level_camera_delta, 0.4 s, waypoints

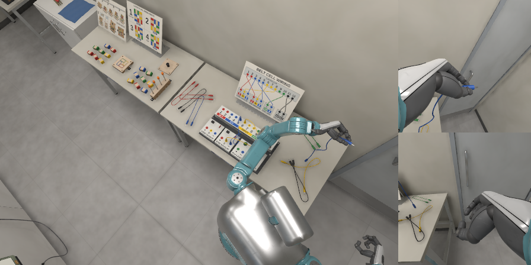R 618 1328 -37, -37 70 61, 85 0 52, 9, tips 17 30 106, 18 64 108, 6 44 74. L 508 996 355, 66 36 -66, -70 0 -71, 0, tips 15 -37 125, 16 -60 127, 6 -45 64. Base. Camera 2387, -12 91 39, 99 13 0

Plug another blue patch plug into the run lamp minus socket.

R500500500500500500499t500500500i500500499m499500500 L500497499498499499500t501489497i502511497m500500500
